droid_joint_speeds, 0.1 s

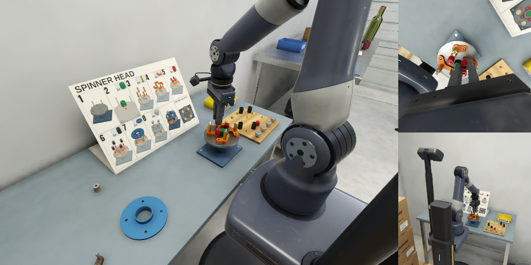R joints 14 18 113 0 49 -75, 370 -78 938, 0 0 -100, 87 -49 0, 16. Torso joints 492. Base. Camera 43 424 1314, 51 -62 -60, -76 -65 3

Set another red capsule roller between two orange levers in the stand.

[0.00, 0.07, 0.05, 0.00, -0.11, 0.00, 1.00, -0.001, 0.000, 0.000, 0.00]
